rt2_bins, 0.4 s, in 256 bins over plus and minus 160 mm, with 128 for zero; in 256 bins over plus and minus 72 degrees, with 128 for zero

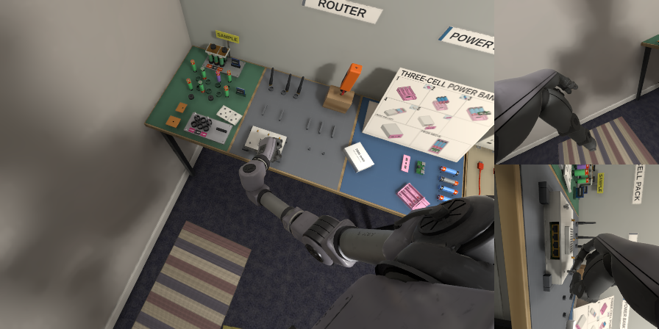R 418 -398 49, -30 -73 -62, 86 -49 16, 0, tips 15 36 108, 22 54 109, 5 43 71, -11 41 62, -27 38 57. L 196 293 218, 22 -20 -96, -89 -45 -11, 96, tips 15 12 123, 26 -105 124, 5 -106 125, -16 -106 122, -40 -102 103. Base. Camera 202 -37 909, 27 -24 -93, -66 -75 0

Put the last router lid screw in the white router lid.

0 128 127 127 128 128 128 255 128 128 128 128 128 128 128 128 128 128 128 128 128 128 128 128 128 128 128 128 128 0 128 128 128 128 128 128 128 128 128 128 128 128 128 128 128 128 128 128
